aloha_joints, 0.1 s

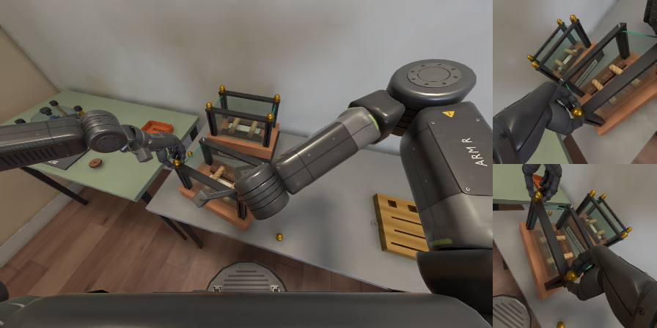R joints 99 15 -107 135 52 -87 115, 306 12 215, -1 1 -100, 98 18 -1, 16, tips 15 30 124, 23 63 126, 4 59 125, -13 55 121, -28 58 110. L joints 111 67 -123 119 78 -38 20, 427 234 214, 0 0 -100, -80 60 0, 17, tips 17 -31 124, 21 -64 126, 4 -61 125, -12 -56 122, -28 -59 110. Torso joints 371. Base. Head 0 51. Camera 69 2 656, 62 0 -78, 0 -100 0
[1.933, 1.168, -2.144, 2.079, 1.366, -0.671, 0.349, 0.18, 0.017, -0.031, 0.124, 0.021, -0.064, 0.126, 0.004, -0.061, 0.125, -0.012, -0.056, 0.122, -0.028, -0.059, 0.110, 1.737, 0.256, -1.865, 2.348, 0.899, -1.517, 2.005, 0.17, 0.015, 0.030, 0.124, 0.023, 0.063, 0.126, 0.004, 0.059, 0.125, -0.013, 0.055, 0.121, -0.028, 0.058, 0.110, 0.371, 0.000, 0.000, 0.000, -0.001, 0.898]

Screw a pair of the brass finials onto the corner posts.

[1.916, 1.157, -2.114, 1.982, 1.733, -0.671, -0.196, 0.02, 0.015, -0.053, 0.116, 0.020, -0.047, 0.120, 0.005, -0.057, 0.123, -0.013, -0.056, 0.122, -0.028, -0.059, 0.110, 1.704, 0.088, -1.801, 2.221, 1.127, -1.810, 2.429, 0.01, 0.019, 0.051, 0.117, 0.021, 0.049, 0.121, 0.005, 0.054, 0.122, -0.013, 0.055, 0.121, -0.028, 0.058, 0.110, 0.368, 0.000, 0.000, 0.000, 0.000, 0.897]
